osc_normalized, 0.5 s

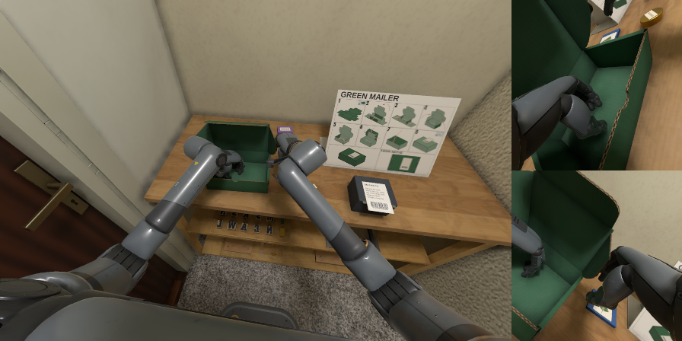R 615 -4 128, 28 15 -95, 92 22 31, 32, tips 17 23 124, 26 71 125, 6 71 124, -15 72 121. L 590 164 19, 0 0 -100, -80 60 1, 29, tips 17 -24 123, 26 -69 124, 6 -71 124, -15 -72 121. Base. Head 8 50. Camera 124 10 616, 64 9 -77, 14 -99 0

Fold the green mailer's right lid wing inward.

[-0.009, -0.026, 0.000, -0.002, 0.005, 0.005, 0.34, 0.000, 0.000, 0.000, 0.000, 0.000, 0.000, 0.000, 0.000, 0.000, 0.000, 0.000, 0.000, 0.000, 0.000, 0.000, 0.000, 0.000, 0.000, 0.34, 0.000, 0.000, 0.000, 0.000, 0.000, 0.000, 0.000, 0.000, 0.000, 0.000, 0.000, 0.000, 0.000, 0.000, 0.000, 0.000, 0.000]
